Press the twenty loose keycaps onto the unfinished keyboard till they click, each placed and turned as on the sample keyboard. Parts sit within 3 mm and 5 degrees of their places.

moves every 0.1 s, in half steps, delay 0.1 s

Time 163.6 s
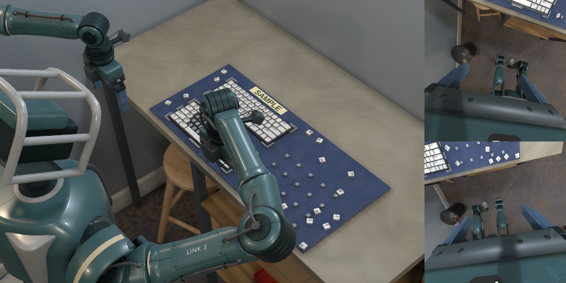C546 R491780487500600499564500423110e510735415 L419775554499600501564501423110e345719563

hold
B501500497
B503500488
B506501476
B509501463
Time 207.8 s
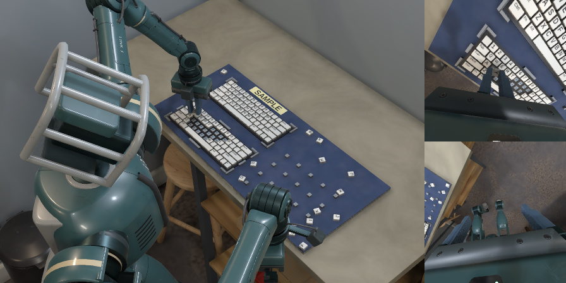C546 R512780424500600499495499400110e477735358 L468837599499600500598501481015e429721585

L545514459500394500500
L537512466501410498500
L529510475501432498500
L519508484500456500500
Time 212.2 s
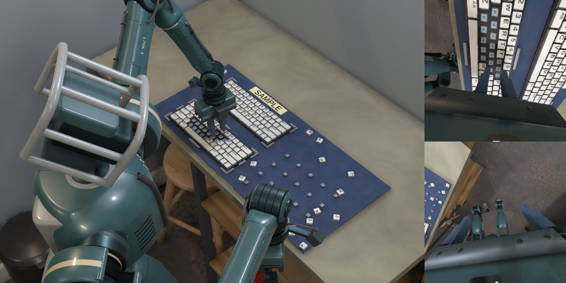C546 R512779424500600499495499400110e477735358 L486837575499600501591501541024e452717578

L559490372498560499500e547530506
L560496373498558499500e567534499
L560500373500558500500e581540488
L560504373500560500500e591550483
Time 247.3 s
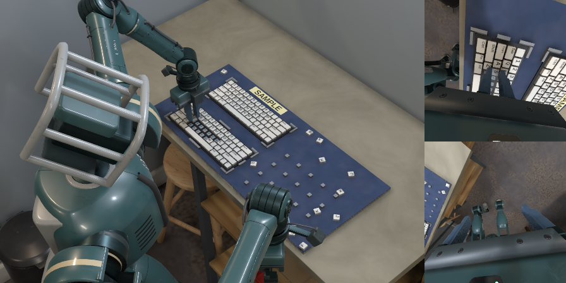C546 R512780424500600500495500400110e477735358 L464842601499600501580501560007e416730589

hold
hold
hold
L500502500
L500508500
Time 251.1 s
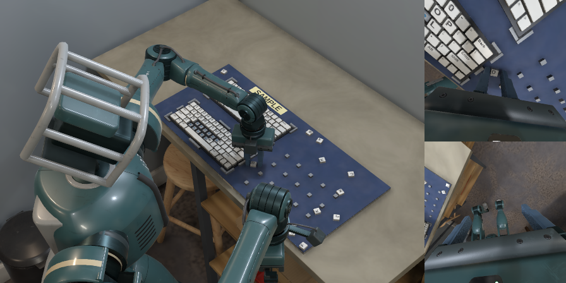C546 R512780424500600500495500400110e477735358 L508844553499600501597501476024e448783596

L500500500500500500489
hold
hold
L500500500500500500496
hold
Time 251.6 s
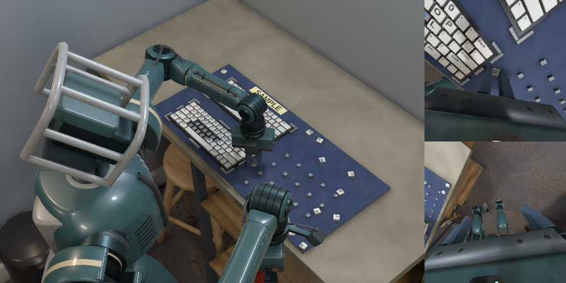C546 R512780424500600500495500400110e477735358 L508844553499600501597501476015e448783596

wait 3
L500484500
L497470503500502500500
L479466522500510500500
L457474545500520500500
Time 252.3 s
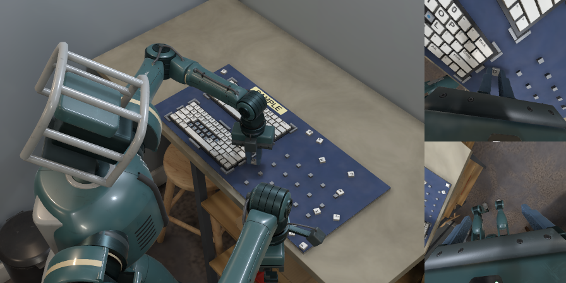C546 R512780424500600500495500400110e477735358 L508840554499600501597501475015e446778597

L437478568500530500500e433350514
L423480582500536500500e426334495
L414486592499540502500
L409494598499544502500
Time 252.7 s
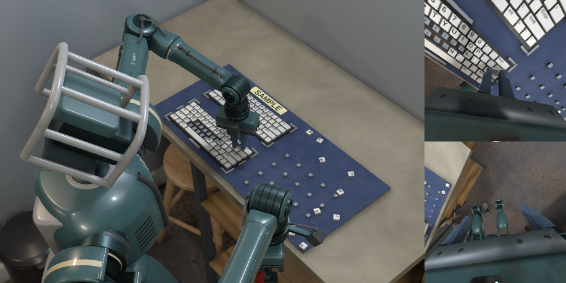C546 R512779424500600500495500400110e477735358 L494836568499600501589501454015e431746597

L408506600500544500500
L410512600501544498500
L421518587500538500500
L437518568502530501500
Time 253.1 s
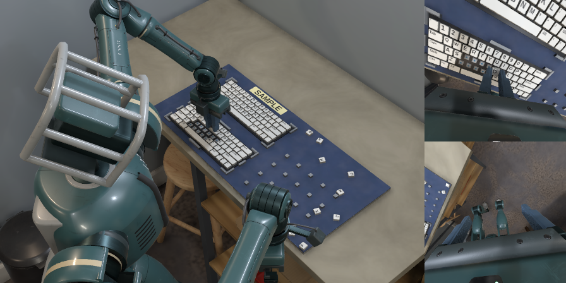C546 R512780424500600500495500400110e477735358 L475837589500600500571500429015e419731590

L461516543502520501500
L478510523502512501500
L491506511
hold
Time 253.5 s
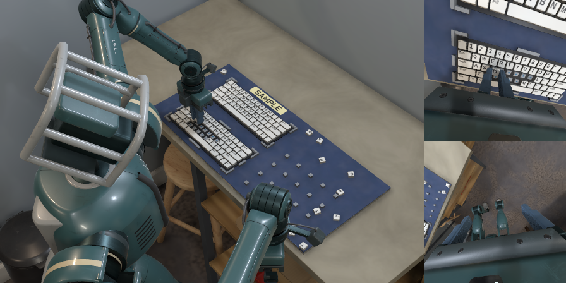C546 R512780424500600500495500400110e477735358 L467840597499600500561501421015e417731589

L500500500
hold
hold
L498502499
L495504496
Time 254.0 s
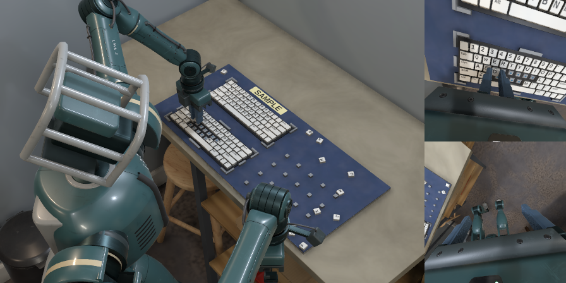C546 R512780424500600500495500400110e477735358 L467840597499600501561501421015e417731589

L495508496
L498510499
hold
L502504501500502500510
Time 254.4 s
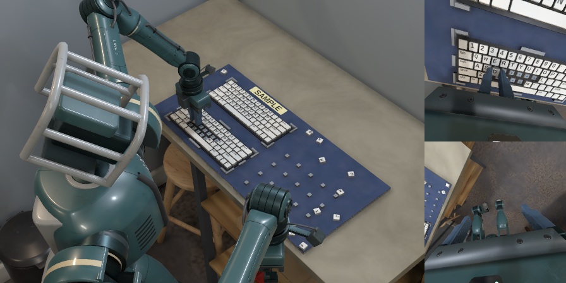C546 R512780424500600500495500400110e477735358 L467842596499600501561501421015e417731590

L500502500500502500506
hold
hold
hold
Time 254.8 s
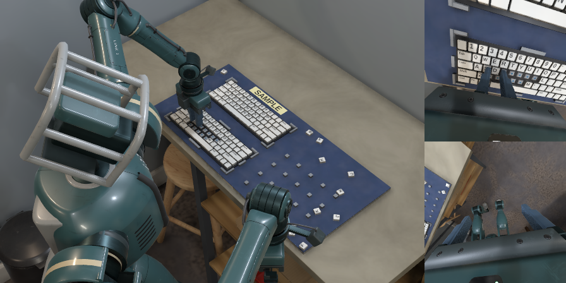C546 R512780424500600500495500400110e477735358 L467842596499600501560501420021e418731590

L500496500
L500494500
hold
hold
hold
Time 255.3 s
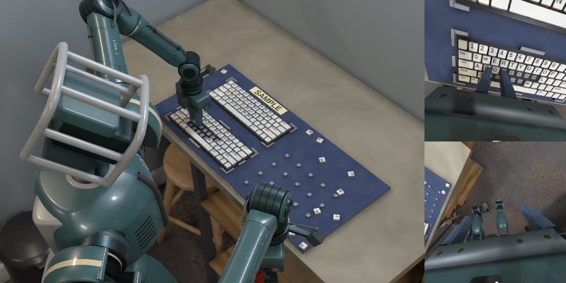C546 R512780424500600500495500400110e477735358 L467841596499600501560501420021e417731589

L500500500500498500479
hold
L500500500500500500500
hold
hold
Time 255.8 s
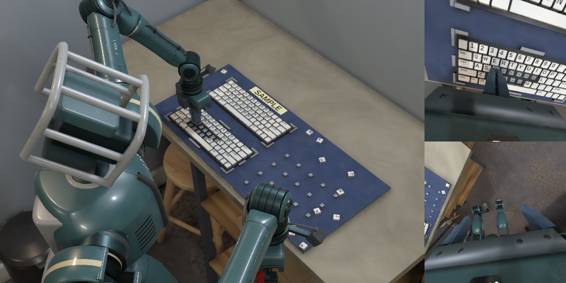C546 R512780424500600500495500400110e477735358 L467841596499600501561501421000e417731589

hold
L502500501
L503502503
L503506503
L502512501
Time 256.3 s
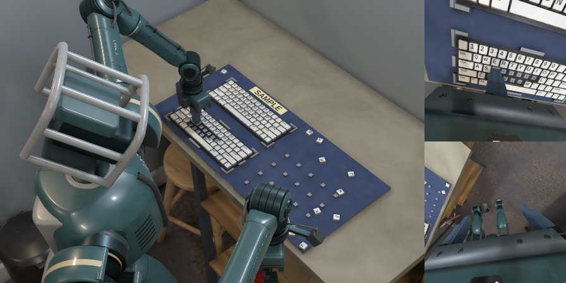C546 R512780424500600500495500400110e477735358 L467842597499600501561501421000e418732590

L500516500
L500518500
L500520500
hold
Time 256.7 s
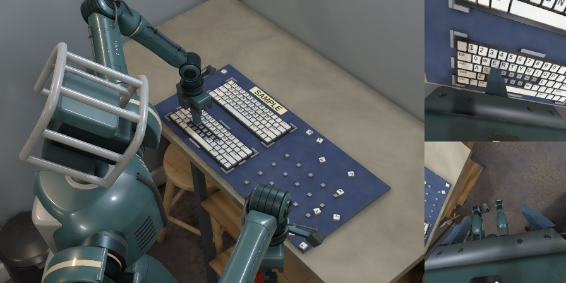C546 R512780423500600500495500400110e477735358 L467843597499600501561501421000e418732590

L500520500
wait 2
L500500500
L504482495497500500524
L516476475
L531478445
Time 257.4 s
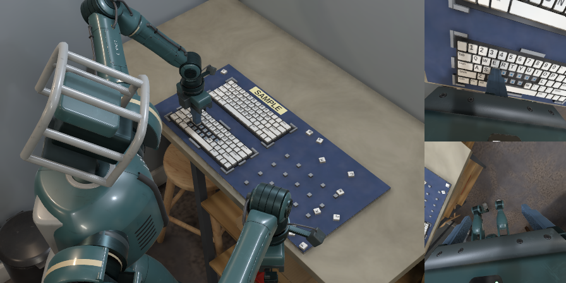C546 R512780424500600499495499400110e477735358 L468841596499600500561500421004e417731589

L551486412500498500500
L565488392e537532521
L568488382500496500500e545556530
L570488381
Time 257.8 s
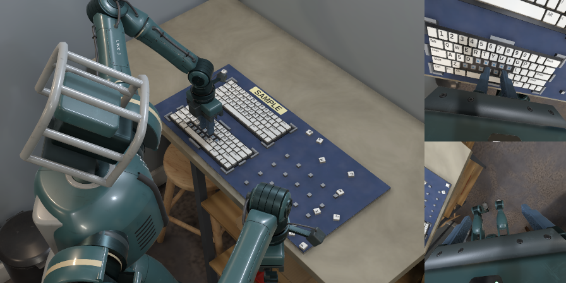C546 R512780424500600499495499400110e477735358 L479837577499600500562501421024e425737593

L570492384500496500500
L567496387
L565498392498496499500
L562498396498496499500e595680484
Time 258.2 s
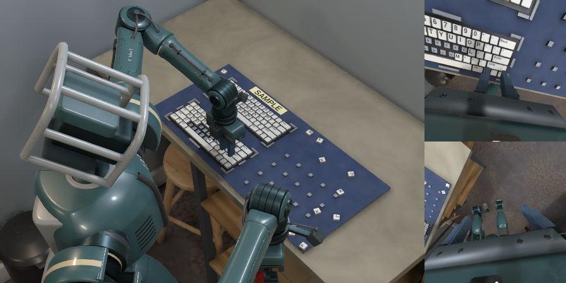C546 R512779424500600499495499400110e477735358 L493836553499600501563501423024e440766599

L565500392500496500500e611668455
L569502385e627640427
L570506381500498500500e627604411
L569506378500498500500e623560408
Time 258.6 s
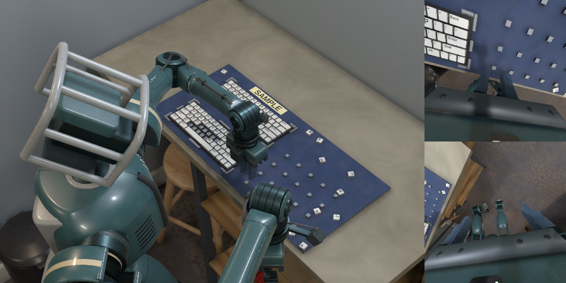C546 R512779424500600499495499400110e477735358 L507836531499600501565501424024e465795586

L569508378500498500500e617522408
L571510379500498500500e607498407
L572512380498498499500e594498401
L571514382498498499500e579506391
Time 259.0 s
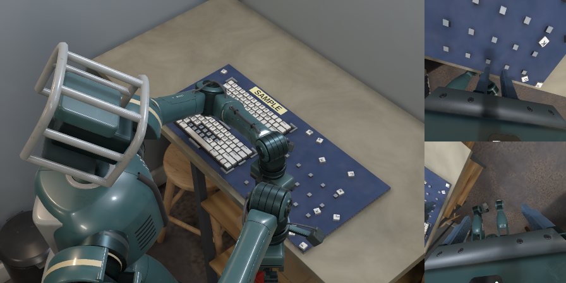C546 R512779424500600499495499400110e477735358 L522838505499600502567502426024e488798565

L561516394498498499500e560508399
L550514414498498499500
L534512442498498499500
L519508469
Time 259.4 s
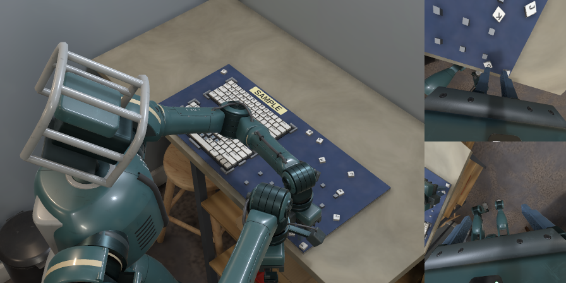C546 R512780424500600499495499400110e477735358 L534840485499600502568502427024e498798547

L509506487
hold
hold
hold
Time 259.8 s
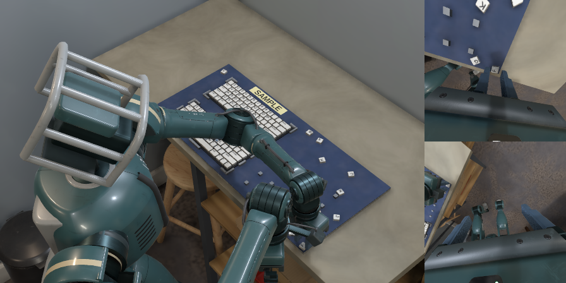C546 R512780424500600500495500400110e477735358 L536841482500600502568501427024e498799545

hold
L500502500
L500512500
L499520502
L499518502
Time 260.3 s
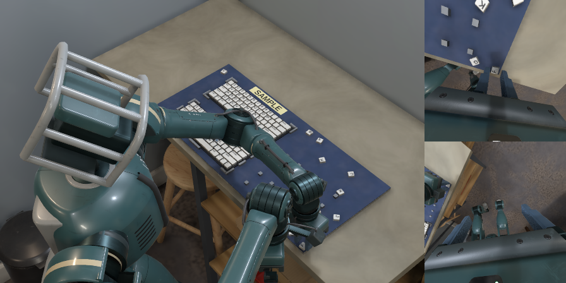C546 R512780424500600500495500400110e477735358 L536843483500600502568501427024e498800545

L502508501
hold
hold
L500500500500500500489
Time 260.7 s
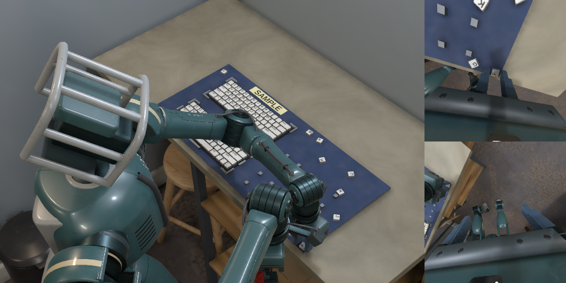C546 R512780424500600500495500400110e477735358 L536844483500600502568501427024e497800545

hold
hold
L500500500500500500496
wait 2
L500484500
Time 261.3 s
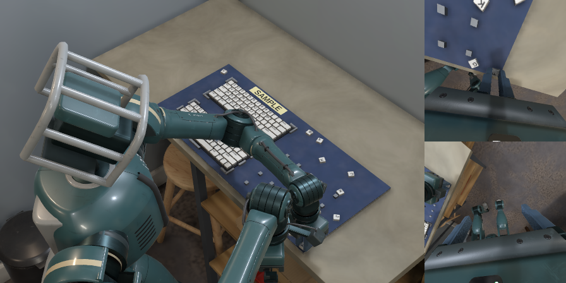C546 R512780424500600500495500400110e477735358 L536844483500600502568501427015e497800545

L497470503500502500500
L485472524500510500500
L469482552500522500500
L452488585500536500500
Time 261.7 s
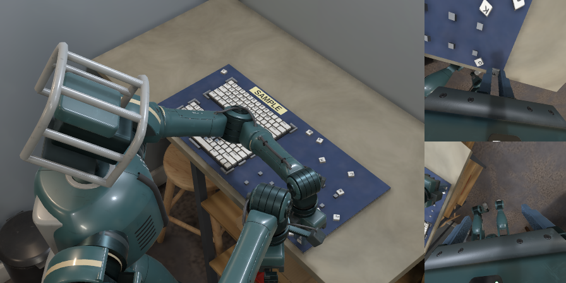C546 R512780424500600500495500400110e477735358 L533839488500600502563501422015e496798551

L438486604500546500500
L431486615502550501500
L431488615502550501500e421462612
L431492615500550503500
